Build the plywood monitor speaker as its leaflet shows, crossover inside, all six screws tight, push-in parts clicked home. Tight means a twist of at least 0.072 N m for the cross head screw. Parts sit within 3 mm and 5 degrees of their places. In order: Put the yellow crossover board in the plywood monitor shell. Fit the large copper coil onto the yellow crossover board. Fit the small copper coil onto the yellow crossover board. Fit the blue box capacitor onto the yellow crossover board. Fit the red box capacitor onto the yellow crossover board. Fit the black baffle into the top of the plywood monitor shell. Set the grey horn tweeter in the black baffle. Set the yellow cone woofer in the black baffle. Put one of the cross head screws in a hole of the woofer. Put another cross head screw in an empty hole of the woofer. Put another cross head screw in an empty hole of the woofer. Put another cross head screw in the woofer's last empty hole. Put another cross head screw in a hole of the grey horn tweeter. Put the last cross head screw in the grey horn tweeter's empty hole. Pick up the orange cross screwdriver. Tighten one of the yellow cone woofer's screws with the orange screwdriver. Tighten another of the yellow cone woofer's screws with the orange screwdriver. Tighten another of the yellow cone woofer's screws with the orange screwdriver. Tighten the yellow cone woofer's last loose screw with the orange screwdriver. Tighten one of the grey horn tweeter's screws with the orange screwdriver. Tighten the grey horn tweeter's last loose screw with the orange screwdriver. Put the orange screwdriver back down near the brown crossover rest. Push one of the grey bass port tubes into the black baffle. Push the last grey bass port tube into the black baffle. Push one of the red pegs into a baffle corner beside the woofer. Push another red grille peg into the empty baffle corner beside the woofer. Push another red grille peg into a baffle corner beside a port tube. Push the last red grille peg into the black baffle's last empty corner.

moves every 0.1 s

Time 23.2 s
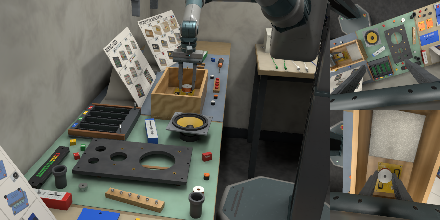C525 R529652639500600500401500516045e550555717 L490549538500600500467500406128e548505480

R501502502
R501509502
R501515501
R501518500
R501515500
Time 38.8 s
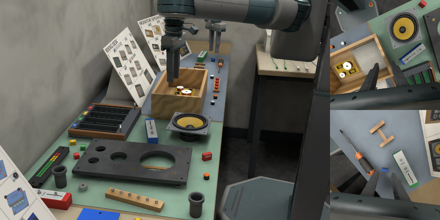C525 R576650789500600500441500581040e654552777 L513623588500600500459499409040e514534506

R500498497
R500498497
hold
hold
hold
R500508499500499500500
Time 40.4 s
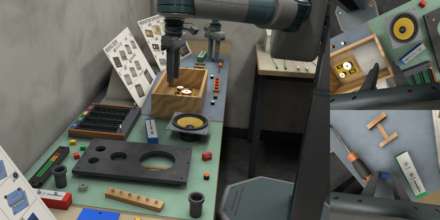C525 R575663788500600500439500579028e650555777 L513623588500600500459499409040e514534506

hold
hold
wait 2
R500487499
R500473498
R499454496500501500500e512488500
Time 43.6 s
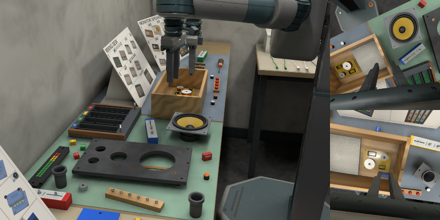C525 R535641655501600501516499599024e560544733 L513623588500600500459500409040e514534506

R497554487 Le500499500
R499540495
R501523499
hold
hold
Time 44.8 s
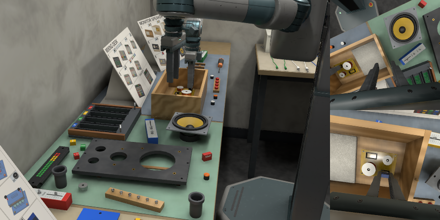C525 R534655653500600500518500598024e557556729 L513623588500600500459500409040e514534506

hold
R501500500500499500500
R501502500500497500500
R502507500
R502512500
R501514500
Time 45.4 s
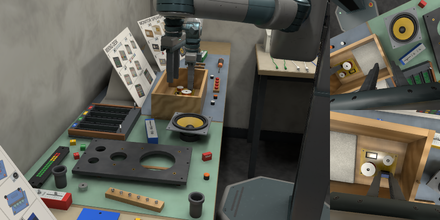C525 R534656653500600500515500599024e557557729 L513623588500600500459500409040e514534506

R501514501
R501513501
hold
hold
R501503501
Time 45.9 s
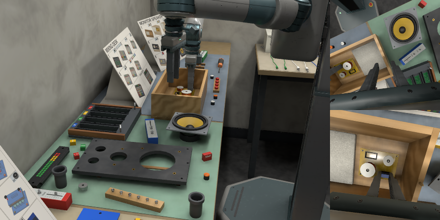C525 R534658653500600500515500599024e557559728 L513623588500600500459500409040e514534506

R501498501
R501497501
hold
R501497501
hold
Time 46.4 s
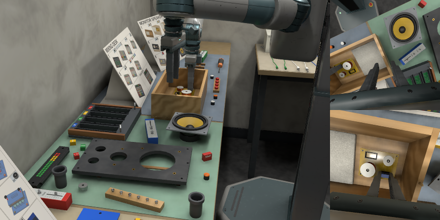C525 R534658653500600499515500599024e557559729 L513623588500600500459500409040e514534506

hold
R501497501500500500510 L505502490500503500506
R501497501501500500508 L509505477500506500500
L515509460500510500500
L519512447500513500500
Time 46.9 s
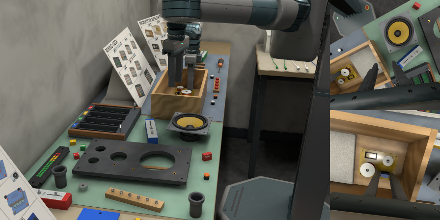C525 R534658653500600500515500599032e557558728 L515624581500600500453500412046e517536499

L522514438500515500500
L525515433500517500500e552520435
L526515431500517500500
R501498501 L526515431499517500500
R501490501 L526516431499517500500
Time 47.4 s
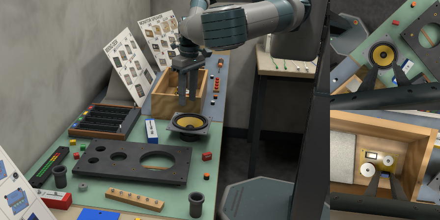C525 R534657653500600500515500599032e557558728 L527632550500600501431500427046e542545471

R501478500 L526517431499517500500
R501463500 L526519431499517500500
R502451501 L525522432499517500500e592529463
R504440506e508458510 L523525438499516500500e584525474
R506435514e515455516 L520529446499514500500e572520483
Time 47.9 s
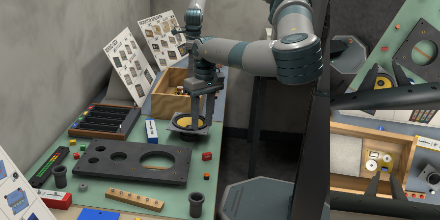C525 R535639654500600500515500599032e558548731 L538642521500600501416501447046e582558453

R513443531e527460529 L515529462499510501500e546510492
R520458547e540470542 L510526477499506501500e522500497
R526476561e551483551 L505516490
R528488567e557492552 L502507497499501500500
R530494569e562500551
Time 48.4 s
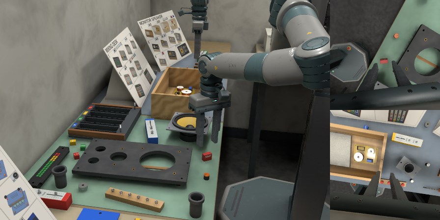C525 R543625676500600500515500599032e575535749 L541650513500600500412500453046e595560451

R530495568e564501545
R529496565e566503542
R527497559e562502534
R521497548500500500500e551503525
R516498536e538501516
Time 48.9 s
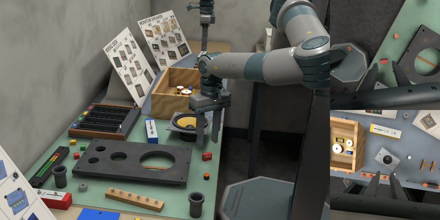C525 R553623702500600499515501599032e602536767 L541650513500600500412500453046e594560451

R509499521e521500508
Re508501503
hold
R501499500
hold
hold
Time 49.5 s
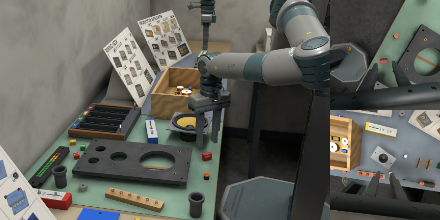C525 R554623705500600500515500599032e608537769 L541650513500600500412500453046e594560451

hold
L502499501
L502499502
hold
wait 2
L502509501500502500500e491494501
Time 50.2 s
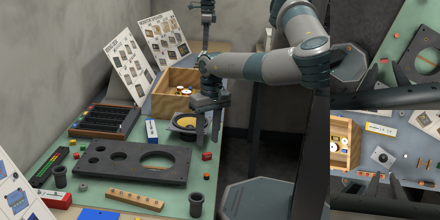C525 R554623705500600500515500599032e608537769 L541650514500600500412500453046e594560451

L503519501500504500500e484489502
L503527501500504500500e477487504
L502528501e475487504
L501524500
L501518500
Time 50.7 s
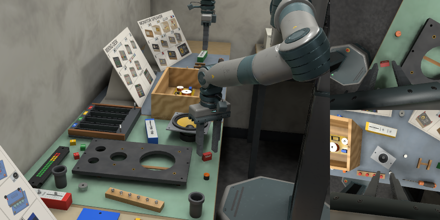C525 R554623705500600500515500599032e608537769 L542660514500600500410500457046e586555452

L501510501
hold
hold
L501499500500501500460
L501499500500501500460
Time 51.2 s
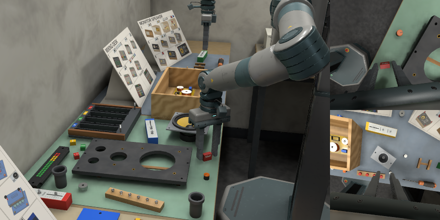C525 R554623705500600500515500599032e608537769 L542663514500600500410500457041e584555452

L501499500500500500460
hold
hold
hold
L501488500
L501474500
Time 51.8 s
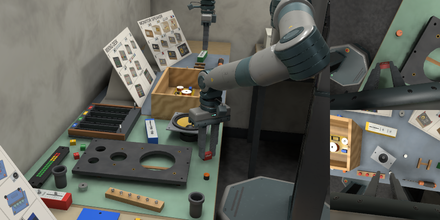C525 R554623705500600500515500599032e608537769 L542662514500600500410500457030e584555452

L500456503
L498443506499499500500
L493435514499497500500
L488433523500495500500
L481439535500492500500
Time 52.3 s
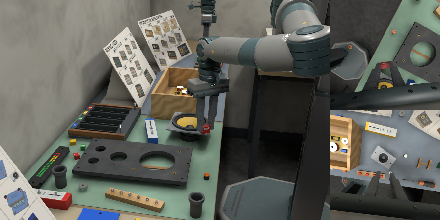C525 R554623705500600500515500599032e608537769 L539639518499600500411499454030e589554451

L475448546500490499500
L470461556500488499500
L466473563500486499500
Re500499500 L465485568500485500500e409486546
L465493570500484501500
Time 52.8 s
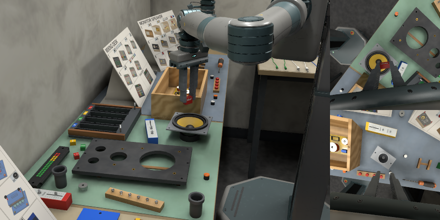C525 R554623705500600500515500599032e607537769 L524623544501600500423500437030e556551462

L468496571500484501500
L472498572501484501500
L478499574501484501500
L484499576501484501500
L490499577501484500500e447494572
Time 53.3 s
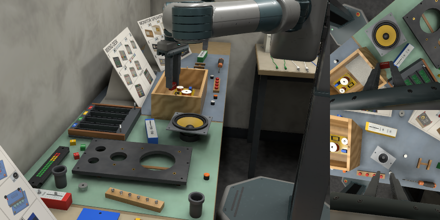C525 R554623705500600500515500599032e608536769 L512623575500600499440499420030e524546489

L496499578501484500500e453493574
L502499578501484500500
L507499578501484501500
L512501577501484501500
L515503576501485501500
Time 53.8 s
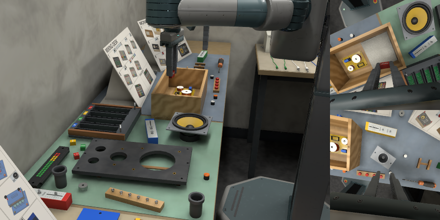C525 R554623706500600500515500599032e608536769 L512623609500600499461499408030e505544522

L517510574501485500500e483505580
L517519571501486500500
L516533563501487500500
L513545554501489501500
L509556538502492501500
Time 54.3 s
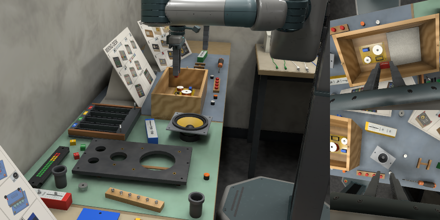C525 R554623706500600500515500599032e608537769 L518636637500600499480499402030e499550554

L506560524502495501500
L503552511
L501540503501499500500
L501523499e502513503
Le501505501
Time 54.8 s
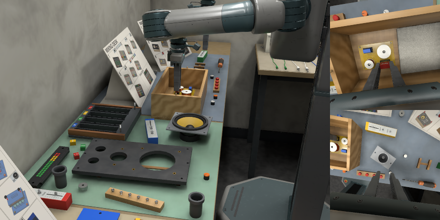C525 R554623706500600500515500599032e608536769 L519654642500600500483500401030e500564562

L500502499
hold
hold
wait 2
L500499497
hold
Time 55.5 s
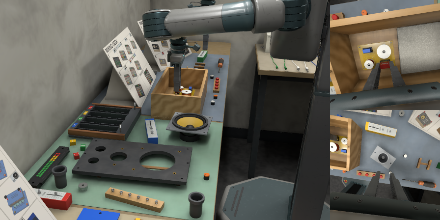C525 R554623706500600500515500599032e608536769 L519654642500600500483500401030e500564562

L500499497
hold
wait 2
L500500500
L500502500500501500500
L500507500
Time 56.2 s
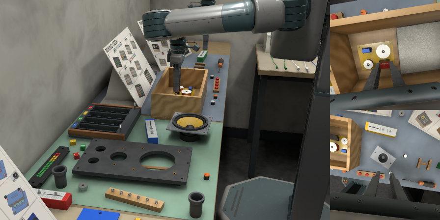C525 R554623706500600500515500599032e608536769 L518655642500600500483500401030e500564562

L500512499
L500515499
L500514499
L500513499
hold
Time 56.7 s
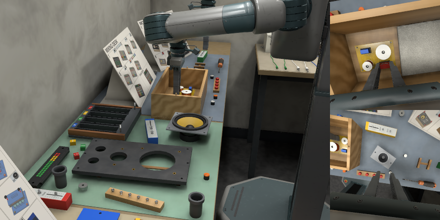C525 R555623706500600500515500599032e608536769 L518658642500600500482500402030e500567563

hold
L500502499
L500497498
L500496499
hold
hold
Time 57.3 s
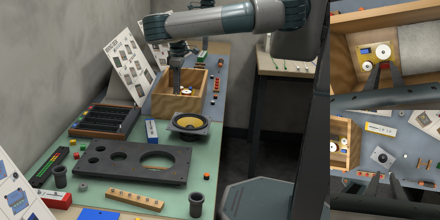C525 R554623706500600500515500599032e608536769 L518658642501600500482500402030e500567562

L500496499500500501510
L500497499500500501508
hold
hold
L501498499
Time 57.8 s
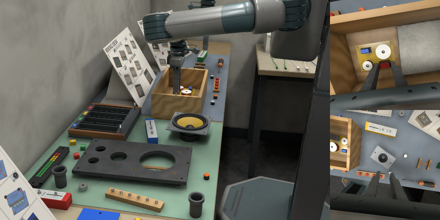C525 R554623706500600500515500599032e608536769 L518657642500600500482499402038e500566563

L501490499
L501480499
L501469499e497480496
L501462498e497474497
L501454499
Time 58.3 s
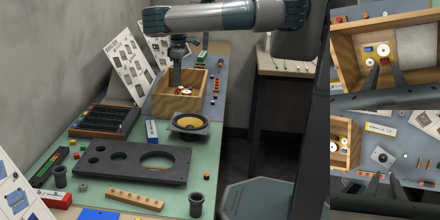C525 R554623706500600500515500599032e608536769 L518649642500600500482500402038e500560562

L501451499
L501457499
L501467499
L501481499
L501490499
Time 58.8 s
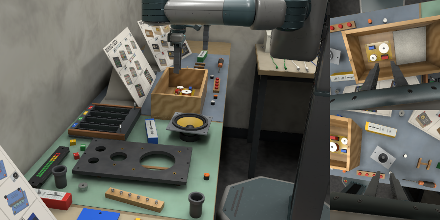C525 R554623706500600500515500599032e608536769 L518632642499600500482500402038e499550561

hold
hold
hold
B500501500
B497507500
B492519500
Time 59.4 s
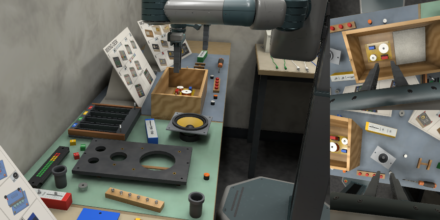C525 R554623705500600499515501599032e608536768 L518632642500600499482499402038e499550560

L501499496501500500500 B486533500
B482545500
L500499494 B479552500
B478555500
B478554500
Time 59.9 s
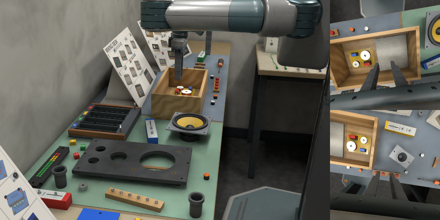C525 R555623679500600500515500599032e608536743 L519632615500600500483500402038e500550533

B480548499
B484539499
B489528500
B495514501
hold
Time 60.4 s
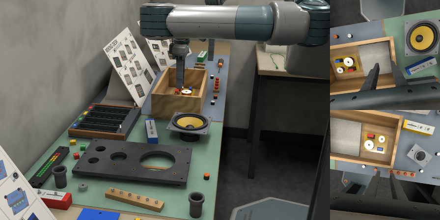C525 R556623659500600500515500599032e610536723 L520632595500600501482501402038e501550514

hold
hold
L502498498
hold
hold
